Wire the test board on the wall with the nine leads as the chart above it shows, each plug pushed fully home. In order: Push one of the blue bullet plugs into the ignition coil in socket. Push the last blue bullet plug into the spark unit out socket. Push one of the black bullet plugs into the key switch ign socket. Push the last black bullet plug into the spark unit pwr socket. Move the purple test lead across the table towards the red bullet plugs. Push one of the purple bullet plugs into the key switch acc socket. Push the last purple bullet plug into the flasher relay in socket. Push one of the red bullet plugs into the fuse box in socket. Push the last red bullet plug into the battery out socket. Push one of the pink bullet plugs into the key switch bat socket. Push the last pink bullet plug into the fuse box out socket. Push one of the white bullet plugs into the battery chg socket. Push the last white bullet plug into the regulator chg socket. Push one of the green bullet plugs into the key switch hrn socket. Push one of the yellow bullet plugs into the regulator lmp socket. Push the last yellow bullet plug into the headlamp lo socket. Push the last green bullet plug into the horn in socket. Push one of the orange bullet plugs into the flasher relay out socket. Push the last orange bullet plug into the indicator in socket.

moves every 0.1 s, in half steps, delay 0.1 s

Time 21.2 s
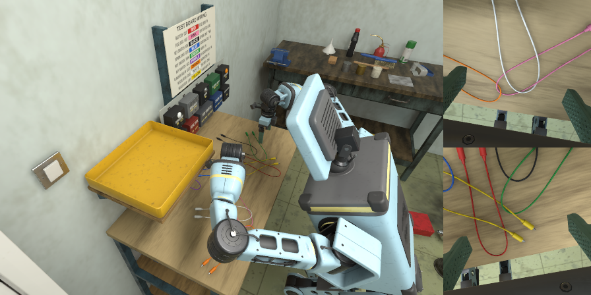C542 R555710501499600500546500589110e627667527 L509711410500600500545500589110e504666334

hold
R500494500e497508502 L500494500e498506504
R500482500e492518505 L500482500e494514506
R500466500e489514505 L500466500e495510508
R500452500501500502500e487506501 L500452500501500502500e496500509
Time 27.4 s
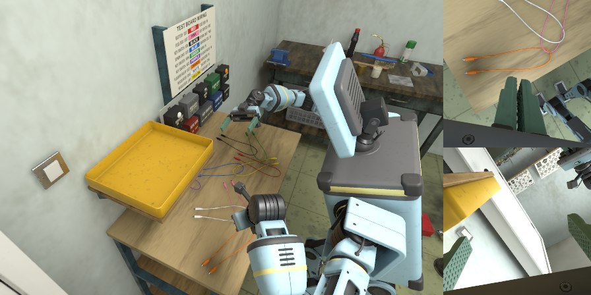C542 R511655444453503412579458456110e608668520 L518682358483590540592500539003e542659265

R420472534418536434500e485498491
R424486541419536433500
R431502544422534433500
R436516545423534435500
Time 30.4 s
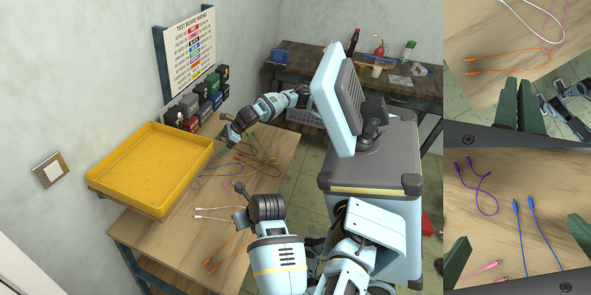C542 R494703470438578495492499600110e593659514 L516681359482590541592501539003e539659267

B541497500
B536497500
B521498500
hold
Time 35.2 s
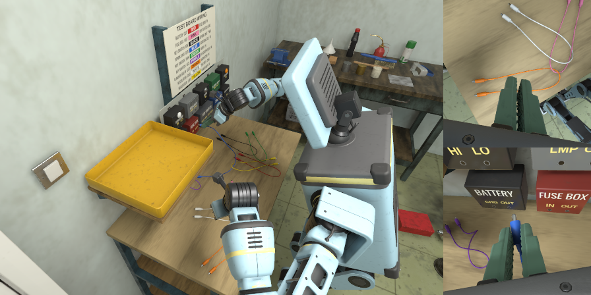C542 R480676485429569513518500598011e583648521 L503682367483590540592500539003e527659274

R513372527502518511500
R515376528502518511500
R516374525504518510500
R517374527503516508500e510440482
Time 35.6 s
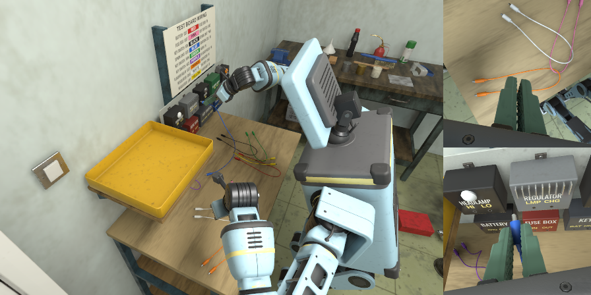C542 R483652490427564522529500596011e585639520 L503682367483590540592500539003e527659274

R518376524503516508500e509438477
R518380524503516508500e508444476
R515392524504514507500e508452476
R512410519503510505500e505462478
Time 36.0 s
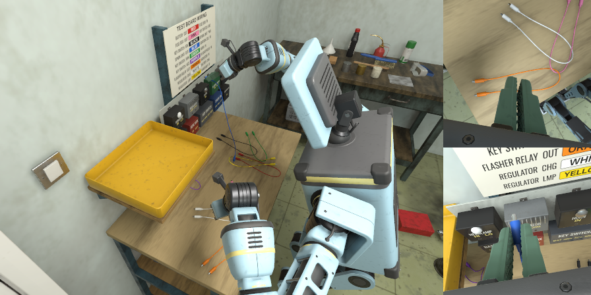C542 R487623496426559533541500591011e587624514 L503682367483590540592500539003e527659274

R510438512502508503500e503472482
R504468507e504484491
hold
hold
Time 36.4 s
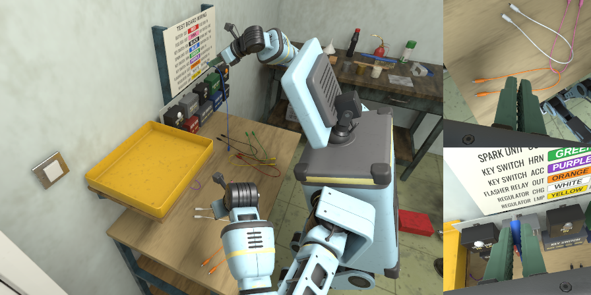C542 R489614498427558536544500590011e588620512 L503682367482590540592500539003e527659274

hold
hold
hold
hold
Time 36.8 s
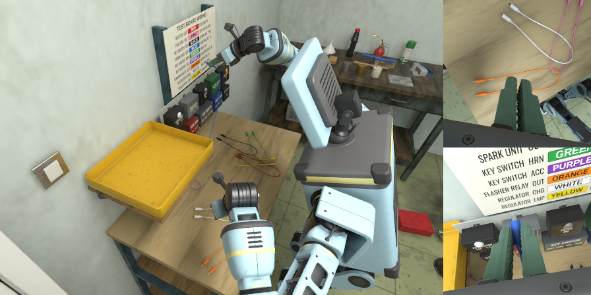C542 R489614498427558536544500590011e588620512 L503682367483590540592500539003e527658274

hold
hold
hold
hold
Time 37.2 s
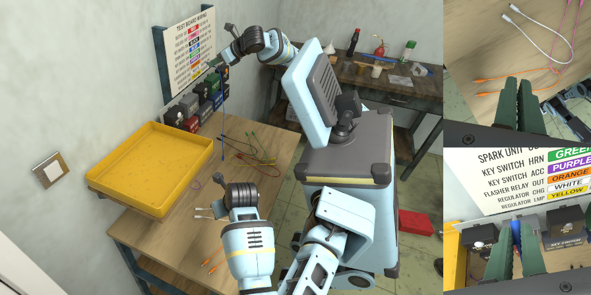C542 R489615498427558536544500590011e588620512 L503682367482590540592500539003e527658274

hold
hold
hold
hold
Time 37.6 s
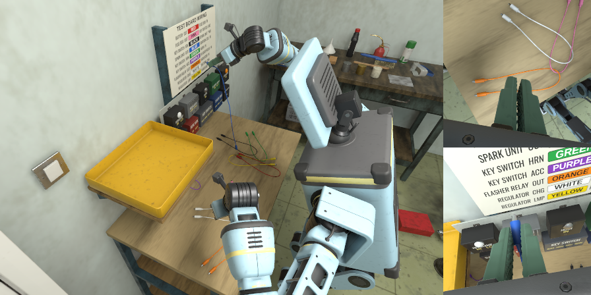C542 R489615498427558536544500590011e588620512 L503682367482590540592500539003e527658274

hold
hold
hold
hold
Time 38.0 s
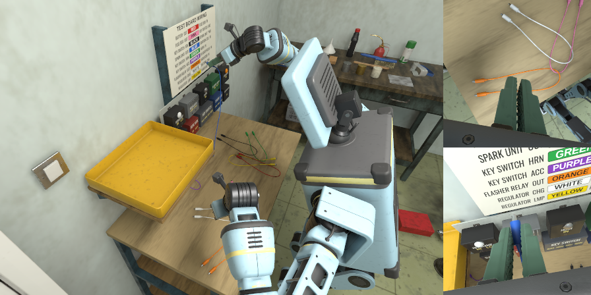C542 R489615498427558536544500590011e588620512 L503682367482590540592500539003e527658274

hold
hold
hold
hold
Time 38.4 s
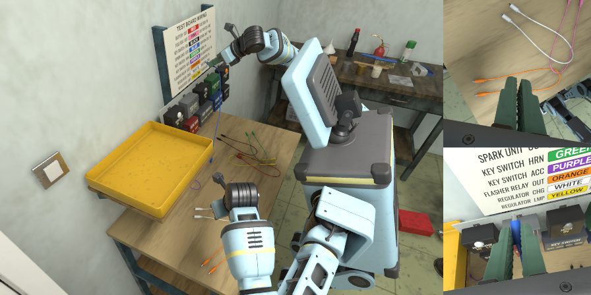C542 R489615498427558536544500590011e588620512 L503682367482590540592500539003e527658274

hold
hold
hold
hold
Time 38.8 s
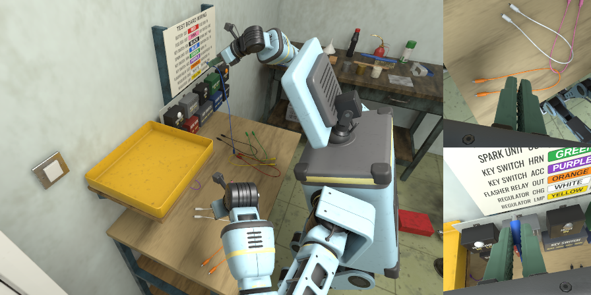C542 R489615498427558536544500590011e588620512 L503682367482590540592500539003e527658274

hold
hold
hold
hold
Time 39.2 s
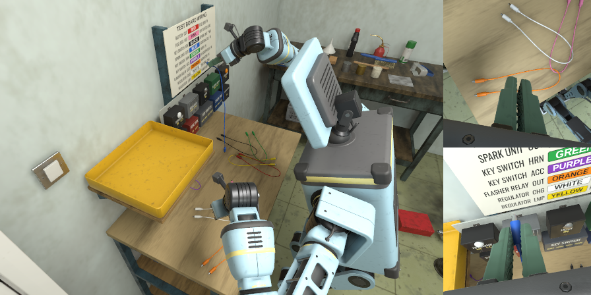C542 R489615498427558536544500590011e588620512 L503682367482590540592500539003e527658274

R510518515
R521540537499500498500
R533566560497500495500
R543582572496500493500
